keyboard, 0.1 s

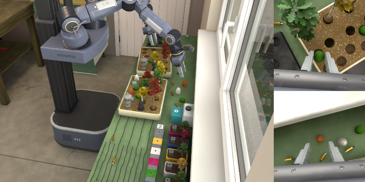R 267 830 1282, 32 94 -12, -36 0 -93, 46. L 121 821 1645, 26 94 -23, -66 0 -75, 28. Base. Camera 917, 0 60 80, 100 -1 0

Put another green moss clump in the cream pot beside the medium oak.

L> f3 x1
